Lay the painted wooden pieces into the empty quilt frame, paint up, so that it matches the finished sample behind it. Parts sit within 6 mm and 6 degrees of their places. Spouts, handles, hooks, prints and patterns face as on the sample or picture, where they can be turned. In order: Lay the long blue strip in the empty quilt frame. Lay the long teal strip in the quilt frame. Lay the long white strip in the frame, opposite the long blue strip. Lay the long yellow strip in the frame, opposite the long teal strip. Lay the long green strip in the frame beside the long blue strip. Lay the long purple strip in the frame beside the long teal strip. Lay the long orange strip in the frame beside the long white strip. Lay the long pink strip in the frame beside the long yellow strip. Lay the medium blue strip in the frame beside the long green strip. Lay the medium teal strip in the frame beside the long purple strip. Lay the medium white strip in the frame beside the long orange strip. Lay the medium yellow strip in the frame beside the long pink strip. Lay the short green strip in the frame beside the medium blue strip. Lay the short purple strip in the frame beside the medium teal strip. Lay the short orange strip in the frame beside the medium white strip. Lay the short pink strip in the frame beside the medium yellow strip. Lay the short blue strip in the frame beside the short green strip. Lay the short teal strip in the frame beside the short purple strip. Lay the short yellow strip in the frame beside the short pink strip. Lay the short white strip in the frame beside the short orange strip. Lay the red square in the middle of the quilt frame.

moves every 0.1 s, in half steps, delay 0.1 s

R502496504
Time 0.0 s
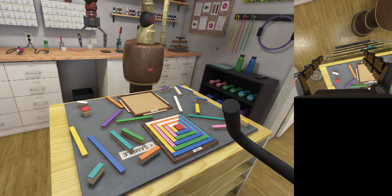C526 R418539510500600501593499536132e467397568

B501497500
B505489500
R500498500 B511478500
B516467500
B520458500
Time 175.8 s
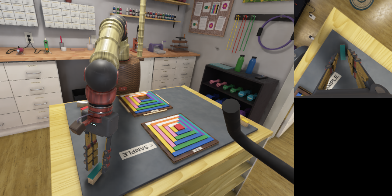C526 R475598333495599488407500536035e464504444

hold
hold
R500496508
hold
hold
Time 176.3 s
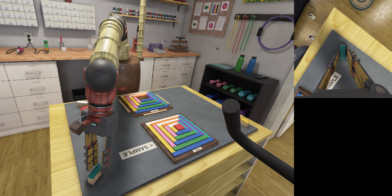C526 R475598333495599488407500536028e464504444

hold
hold
hold
R499496507500500500494
R500488508
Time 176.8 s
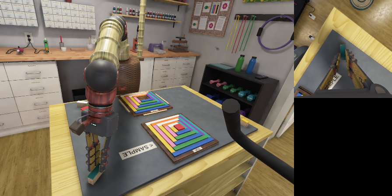C526 R475598333495599488407500536018e464504444

R500478511
R504458523499506501500
R510440539499516501500
R519436562500528500500
R525452584500538500500
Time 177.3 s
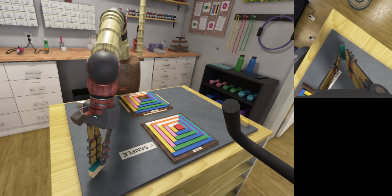C526 R475591337494599487409500541018e465492447

R532474604500548500500
R535488618501556501500
R538496626503560500500
R536498628503562500500
R538496629503562500500
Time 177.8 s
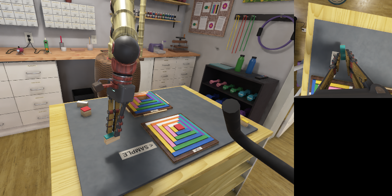C526 R483585363489599490435501576018e471465462

R536496628503562500500
R538496626503562500500
R538498629503562500500
R539498628503562500500
R536498628503564500500
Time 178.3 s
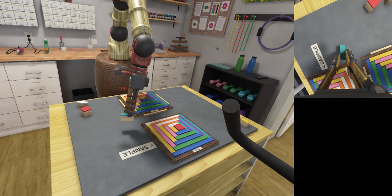C526 R493584397486599497486501599018e476449478

R536496628503564500500
R538496626503562500500
R538496626503562500500
R538498626504562498500
R536500625504562498500
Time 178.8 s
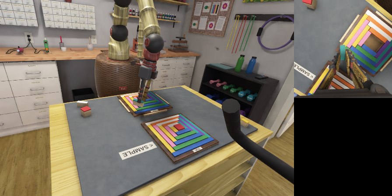C526 R503584430485599505542502591018e481439493

R536502622504560498500
R532506609503554500500
R527508591503546500500
R520506566503534497500
R511504541503520497500
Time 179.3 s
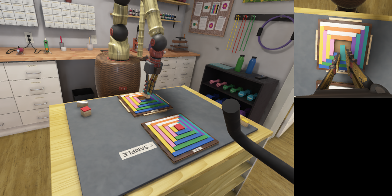C526 R512586460489599512581501559018e483434506

R505500518501510499500
R502498507
hold
hold
hold
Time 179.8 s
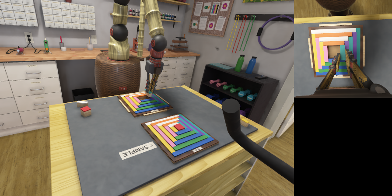C526 R514587466492599514586500551018e483433508

hold
hold
R497498497
R496498493
hold
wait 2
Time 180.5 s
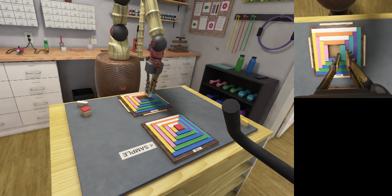C526 R514587465492599514586500551018e483434507

R497506503500502500500
R496514502
R499512499
R500504494
R499504499497500497500
R497508503496500496500
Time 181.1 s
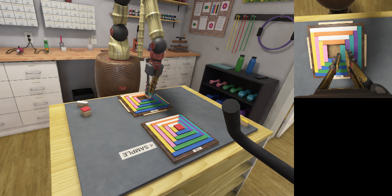C526 R514589464491599514586500550018e484435505

R496518504
R496528504
R499524504
R502512504
R502504504
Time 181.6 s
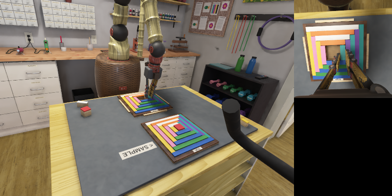C526 R514595465493599513586500550018e486438503

R497502506
hold
hold
R497500503501500501512
R497498503
R497496503
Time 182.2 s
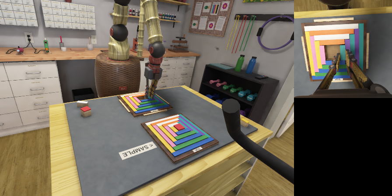C526 R514595465493599512587500550018e486438504

hold
hold
R497496500
R499492501500498500500
R503486500500496500500
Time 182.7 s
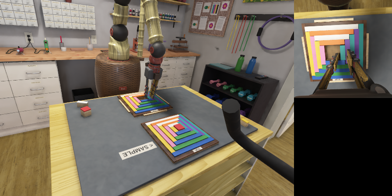C526 R514595465493599512587500550030e486438504

R515476495500488500500
R532470489499476501500
R555472480499462501500
R573482475500450503500
R587490469500438503500
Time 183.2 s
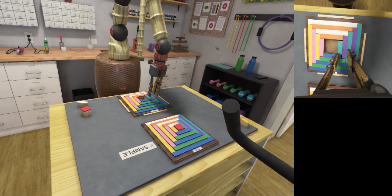C526 R521590463490599510577501564030e489437505

R594496467499432504500
R598496466497432503500
R598494469497432503500
R597494467496432502500
R597494467496432502500
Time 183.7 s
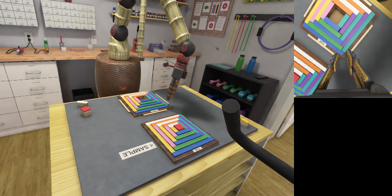C526 R546589454482598501527503596030e505445503

R597496467496432502500
R598496466494432500500
R598496466496432499500
R598494466496432499500
R598494466496432499500
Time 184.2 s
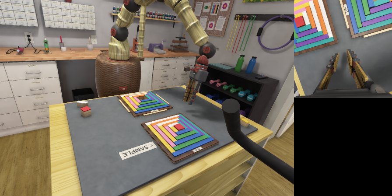C526 R573589445484598488465506594030e518454503

R598494466494432497500
R598494466494432497500
R598494466494430497500
R598496466494430497500
R599496464494432495500
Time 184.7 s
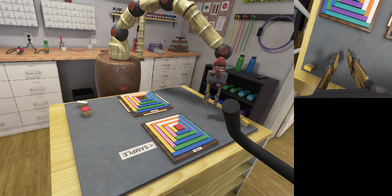C526 R600589435495597478417508555030e529464501

R598494466496432493500
R598494466497432494500
R597498467497432494500
R592502469496434493500
R580504473496442493500
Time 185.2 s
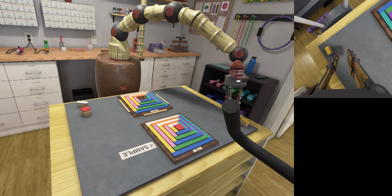C526 R627589426512597477401511495030e537480496

R564504478497454494500
R541504486500470494500
R520500491500484494500
R504496496498492496500
hold
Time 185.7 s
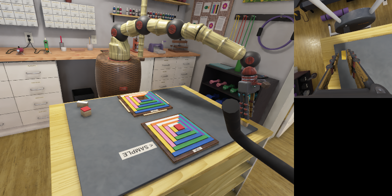C526 R643592421522596483409513460030e542499492

hold
hold
R494496503
R493494504
R492494506
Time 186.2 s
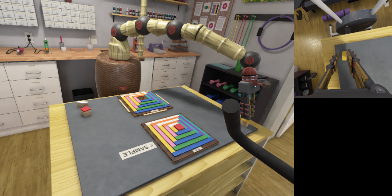C526 R643592421523596482410514459030e542500491

hold
R492496506
hold
hold
R492516503500502500500
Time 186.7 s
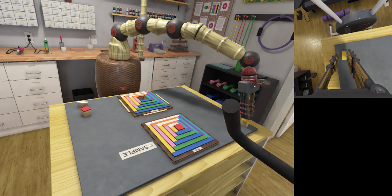C526 R643591421523596482410514459030e542498492

R492534503
R492536503
R496518502
hold
hold
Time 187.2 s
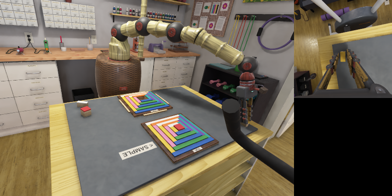C526 R643598421523596482410514460030e542503491

hold
R493496504
R493498504500500500483
R494496503
hold
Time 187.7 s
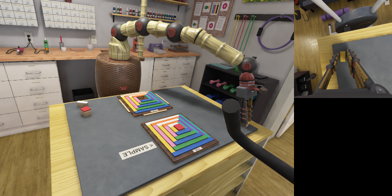C526 R643598421523596482410514460030e542503491

hold
R493494504
hold
hold
hold
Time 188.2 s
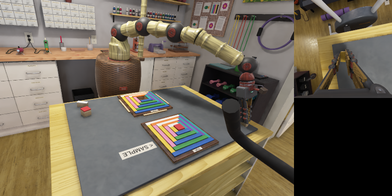C526 R643598421523596482410514460019e542503491

R494494503500500500494
hold
R493494504
R492484506
R487470507500504500500
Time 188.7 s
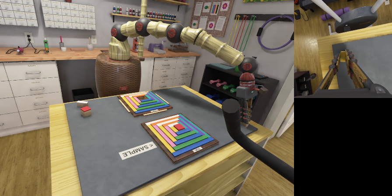C526 R643598421522596482410514460018e542504491

R473446508500514500500
R455434513500524500500
R433438519500538500500
R410458525500552500500
R396480529501562501500
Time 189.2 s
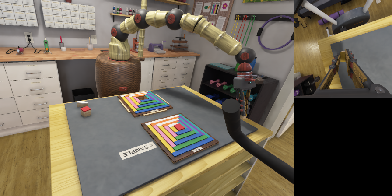C526 R635587423520596478404515475018e538483495

R389492530501566501500
R386500530501568501500
R386498530501570501500
R385496529500570503500
R385498529502570504500
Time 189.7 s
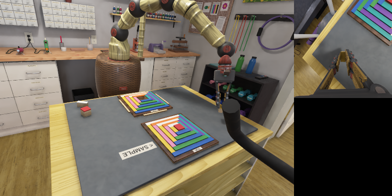C526 R607585431506596471407516533018e527462502

R386498530503570503500
R386498530501570501500
R385496532500570503500
R385498532501570501500
R385498532501570501500
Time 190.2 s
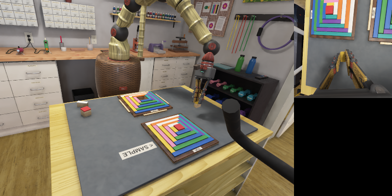C526 R577584439487596474444515581018e518452506

R385498532501572501500
R386496530501572501500
R386498530503570503500
R388498532503570503500
R386498533501570501500
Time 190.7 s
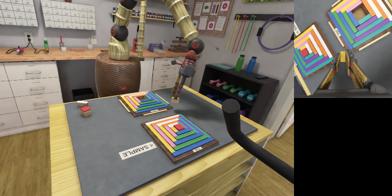C526 R548584446475596487503514599018e507444506

R388496532501570501500
R388498532501570501500
R389500530501568501500
R392504530501566501500
R407508526501558501500
